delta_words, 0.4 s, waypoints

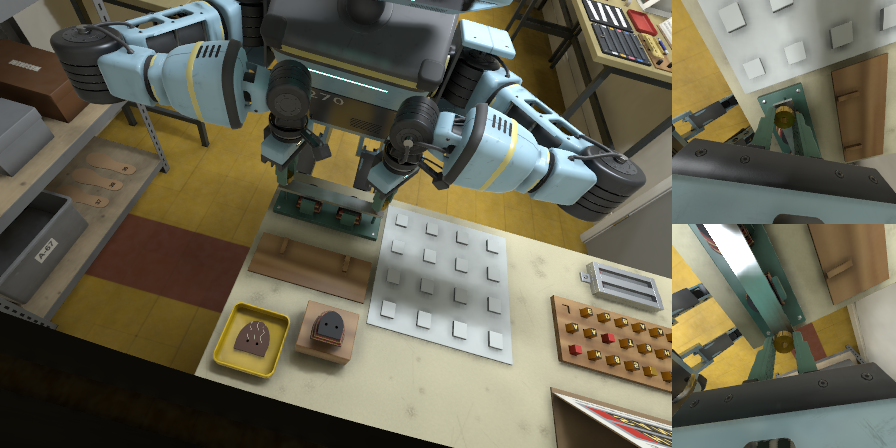R -24 555 470, 0 100 0, -47 0 -88, 26. L 184 555 420, 2 100 0, -72 1 -70, 25. Base. Camera 650, 13 84 53, 99 -15 0

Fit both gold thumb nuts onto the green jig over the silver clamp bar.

R down 3 near 1 tipaway 0 close 10 L left 2 down 3 away 1 tipaway 0 close 10 B499500500
